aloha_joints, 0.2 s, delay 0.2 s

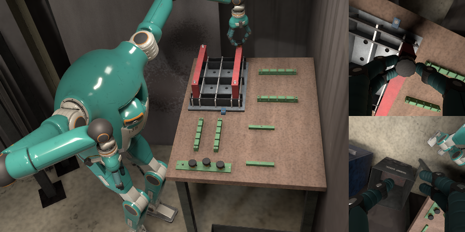R joints 27 110 16 132 -61 93 99, 310 -322 258, 0 0 -100, -68 73 0, 39, tips 0 -29 146, 12 27 147, -12 27 147. L joints 105 123 -100 91 -73 79 26, 317 642 170, 0 1 -100, 78 63 1, 23, tips 0 20 144, 12 -20 146, -12 -20 146. Torso joints 433. Base. Camera 975 -824 1267, -44 57 -69, 86 49 -14
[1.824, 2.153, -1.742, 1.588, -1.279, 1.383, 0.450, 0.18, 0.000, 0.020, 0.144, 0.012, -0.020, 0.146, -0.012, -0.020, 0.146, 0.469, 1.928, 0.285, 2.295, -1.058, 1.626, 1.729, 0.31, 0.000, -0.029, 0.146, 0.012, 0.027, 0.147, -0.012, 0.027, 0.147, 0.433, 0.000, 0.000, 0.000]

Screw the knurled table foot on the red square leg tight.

[1.862, 2.156, -1.770, 1.590, -1.288, 1.394, -0.361, 0.07, 0.000, -0.010, 0.129, 0.012, 0.004, 0.136, -0.012, 0.007, 0.134, 0.470, 1.926, 0.284, 2.296, -1.059, 1.628, 1.729, 0.31, 0.000, -0.029, 0.146, 0.012, 0.028, 0.147, -0.012, 0.028, 0.147, 0.433, 0.000, 0.000, 0.000]
